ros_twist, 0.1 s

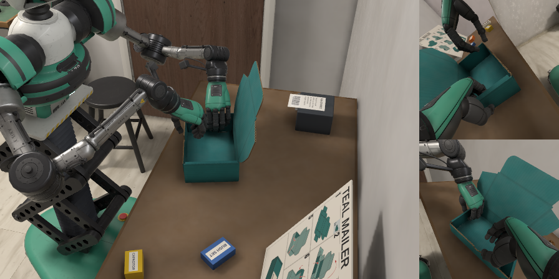R 469 -5 114, -18 16 -97, 81 58 -6, 22, tips 15 29 124, 21 66 125, 4 66 125, -12 66 122, -27 68 109. L 492 143 29, -1 0 -100, -33 94 0, 5, tips 15 -42 121, 19 -61 125, 4 -61 124, -13 -61 121, -27 -62 109. Base. Camera 870 -901 861, -27 73 -63, 94 33 -2

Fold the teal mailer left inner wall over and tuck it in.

right_twist: {linear: {x: -0.063, y: 0.059, z: 0.009}, angular: {x: 0.15, y: 0.18, z: -0.43}}
right_gripper: {position: 0.022}
right_thumb: {thumb_x: 0.000, thumb_y: 0.000, thumb_z: 0.000}
right_index: {index_x: 0.000, index_y: 0.000, index_z: 0.000}
right_middle: {middle_x: 0.000, middle_y: 0.000, middle_z: 0.000}
right_ring: {ring_x: 0.000, ring_y: 0.000, ring_z: 0.000}
right_little: {little_x: 0.000, little_y: 0.000, little_z: 0.000}
left_twist: {linear: {x: 0.000, y: 0.000, z: 0.000}, angular: {x: 0.00, y: 0.00, z: 0.00}}
left_gripper: {position: 0.001}
left_thumb: {thumb_x: 0.000, thumb_y: 0.000, thumb_z: 0.000}
left_index: {index_x: 0.000, index_y: 0.000, index_z: 0.000}
left_middle: {middle_x: 0.000, middle_y: 0.000, middle_z: 0.000}
left_ring: {ring_x: 0.000, ring_y: 0.000, ring_z: 0.000}
left_little: {little_x: 0.000, little_y: 0.000, little_z: 0.000}
cmd_vel: {linear: {x: 0.000, y: 0.000}, angular: {z: 0.00}}
